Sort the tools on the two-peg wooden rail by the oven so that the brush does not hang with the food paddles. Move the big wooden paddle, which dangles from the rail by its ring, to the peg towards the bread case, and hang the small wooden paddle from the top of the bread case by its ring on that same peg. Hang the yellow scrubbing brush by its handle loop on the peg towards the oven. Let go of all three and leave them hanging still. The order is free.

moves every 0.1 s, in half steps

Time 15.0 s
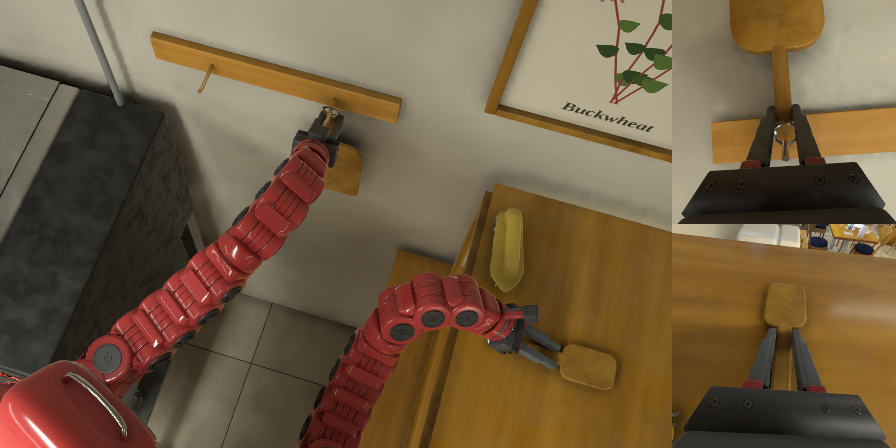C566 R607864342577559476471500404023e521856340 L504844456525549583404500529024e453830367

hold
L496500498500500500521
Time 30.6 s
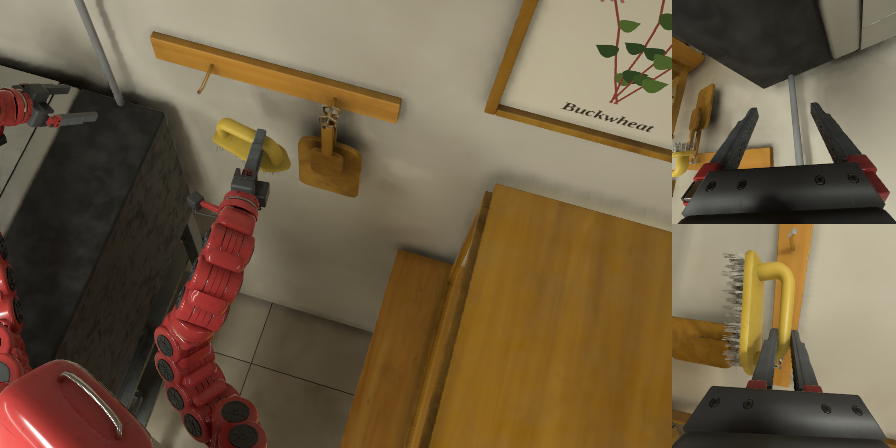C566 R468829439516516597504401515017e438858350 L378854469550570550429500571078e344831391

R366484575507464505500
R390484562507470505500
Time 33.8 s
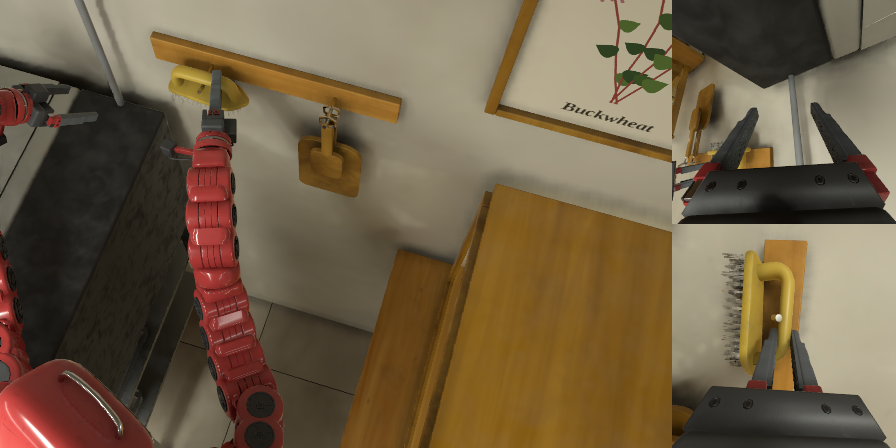C566 R449831470498511599504401511017e454856364 L378854469550570550429500571078e344831391

R502498496500500500518
hold
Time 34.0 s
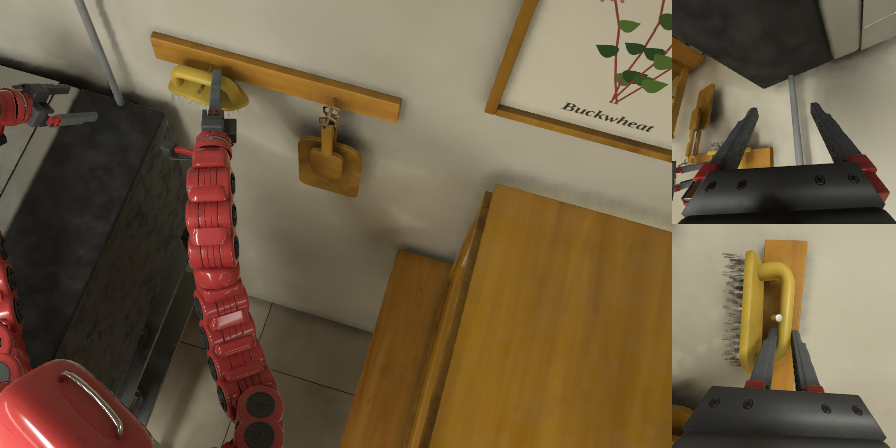C566 R449831470498511599504401511020e454856364 L378854469550570550429500571078e344831391

hold
R502498496
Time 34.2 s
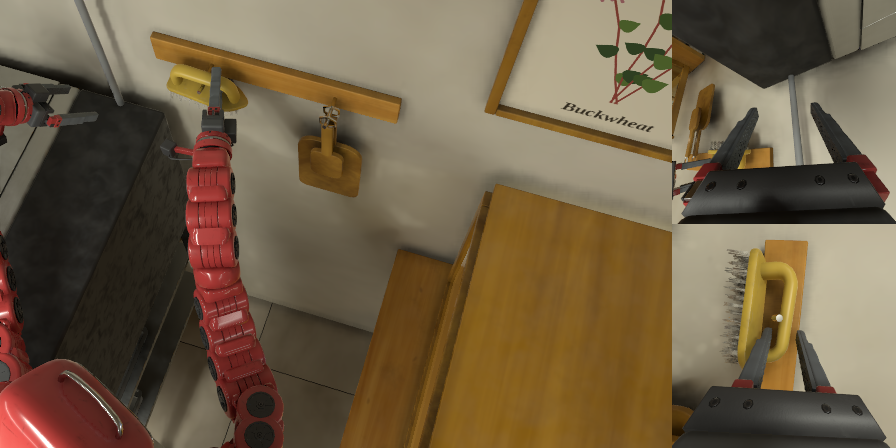C566 R449831470498511599504401511035e454856364 L378854469550570550429500571078e344831391

R501496483
R501494465
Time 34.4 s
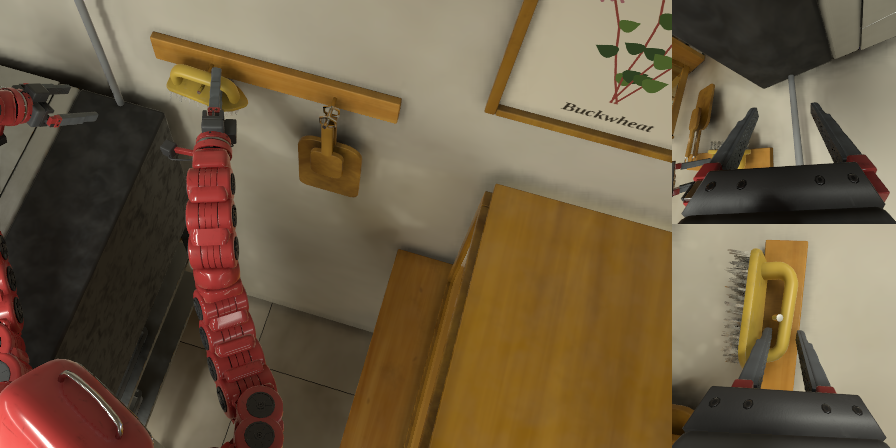C566 R449831469498511599504401511035e454857364 L378854469550570550429500571078e344831391

R503488436500500500503
R504486411
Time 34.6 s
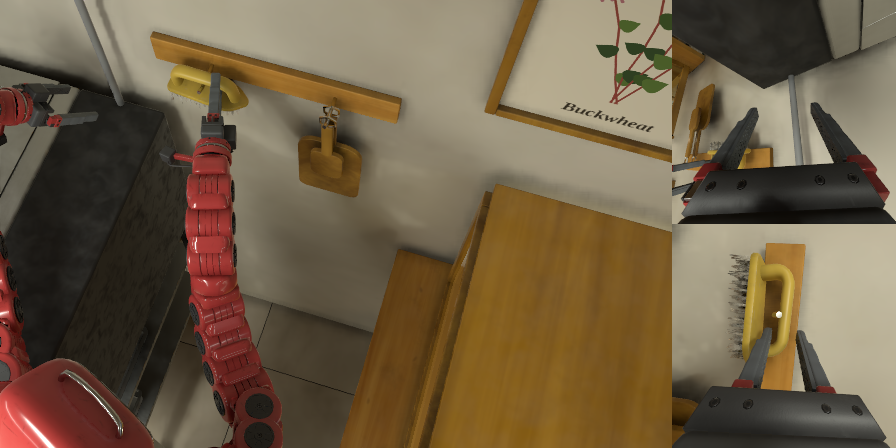C566 R449830466497511599504401511035e452858362 L378854469550571550429500571078e344831391

R511488392500500500523
R523492381
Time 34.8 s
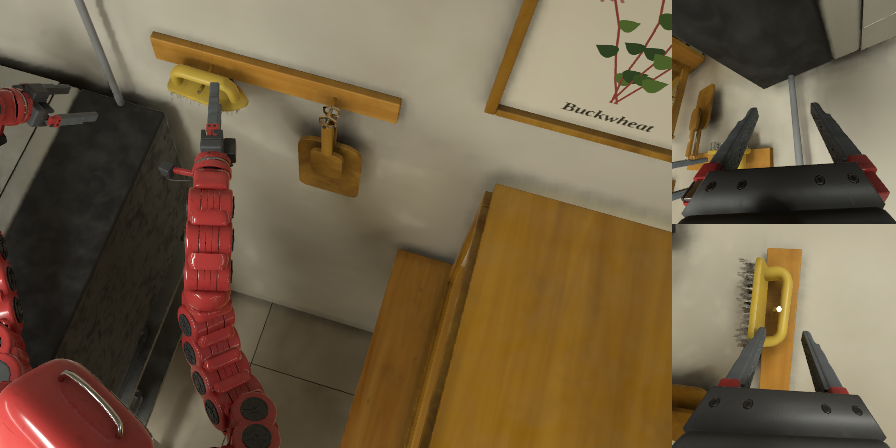C566 R449829456497510599504401510058e447859358 L378854469550571550429500571078e344831391

R530496380498502501521e438512448
R533498389
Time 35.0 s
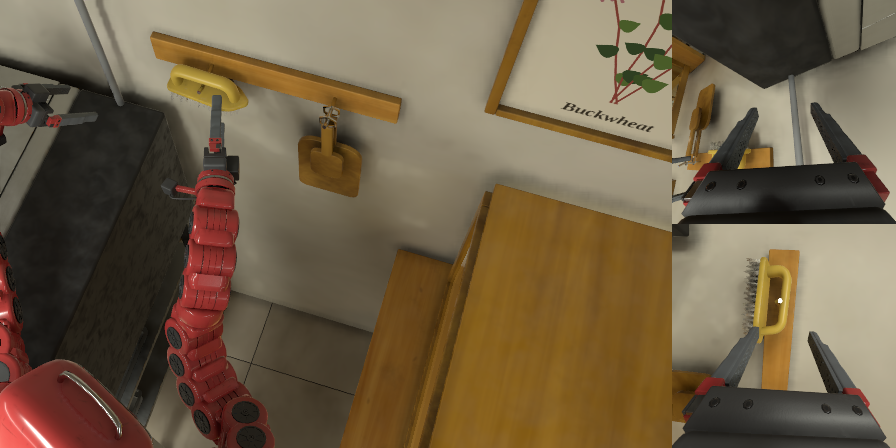C566 R451828449496510599504401510072e442861353 L378854468550570550430500571078e344831391

R527502404497502500508
R521500423
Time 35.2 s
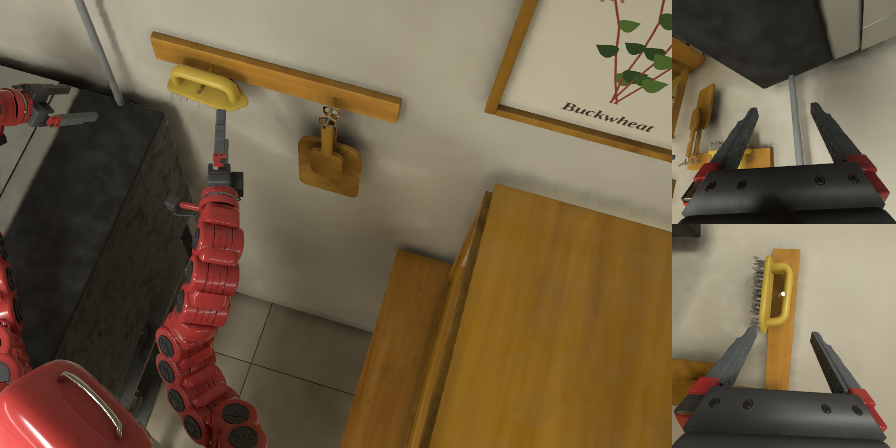C566 R453829440496510599504401511080e438861349 L378854469550571550430500571078e344831391

R516498446
R511498467
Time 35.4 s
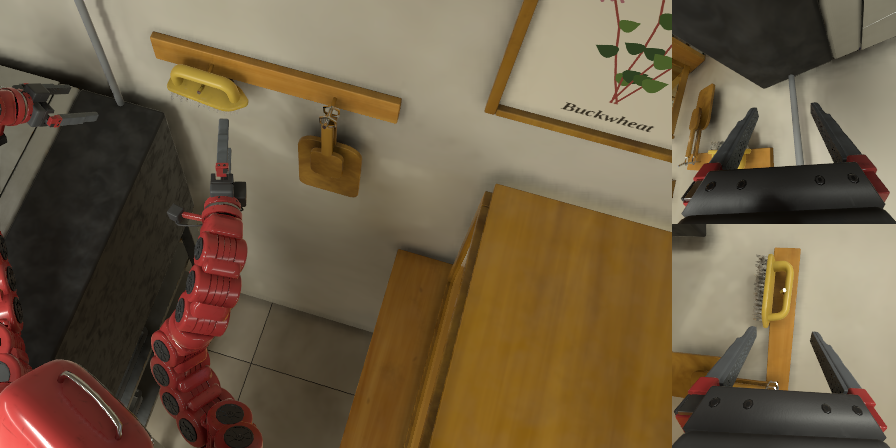C566 R455829436497511599504401511080e436861347 L379854469550570550430500571078e344831391

hold
hold
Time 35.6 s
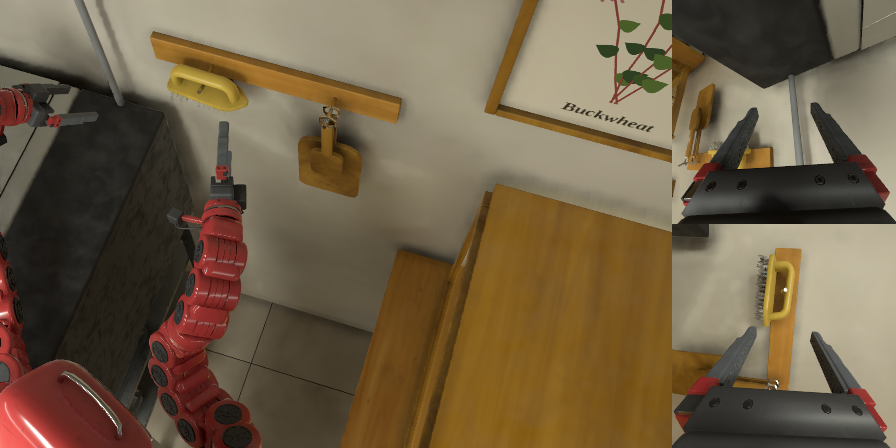C566 R455829435497511599504401511080e435861347 L378854469550570550429500571078e344831391

hold
hold
